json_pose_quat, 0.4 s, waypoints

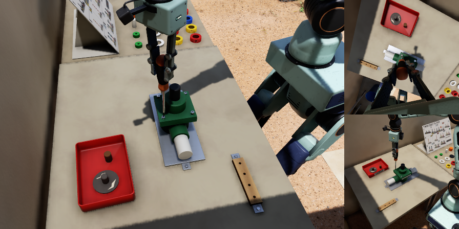R 522 -3 270, 0 0 -100, 45 -89 0, 28. Base. Camera 726 516 717, -27 -62 -74, -92 40 1
{"arm": {"position": [0.522, -0.003, 0.270], "rotation": [0.002, -0.972, -0.233, 0.000], "gripper": 0.028}, "base": [0.000, 0.000, 0.000]}

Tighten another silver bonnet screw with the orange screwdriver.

{"arm": {"position": [0.522, -0.002, 0.270], "rotation": [0.001, -0.774, -0.634, 0.001], "gripper": 0.000}}
